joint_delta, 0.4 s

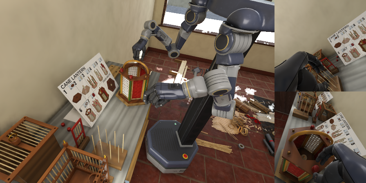R joints 55 22 -54 115 46 -96 -20, 409 -144 249, -9 10 -99, 74 68 0, 27, tips 15 26 124, 24 67 126, 7 67 125, -10 40 62, -22 40 57. L joints 102 26 -54 121 64 -83 -29, 401 369 336, 37 -8 -93, -91 19 -38, 30, tips 15 -24 125, 24 -69 125, 7 -69 125, -10 -40 66, -21 -39 60. Torso joints 722. Base. Camera 519 767 735, -10 -75 -65, -99 5 9

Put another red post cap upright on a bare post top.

R607501584555559462465501t500500500i500500500m500500500r500500503l501500502 L501500500500501499499501t500501499i500500500m500500500r500500500l500500500 B500500500
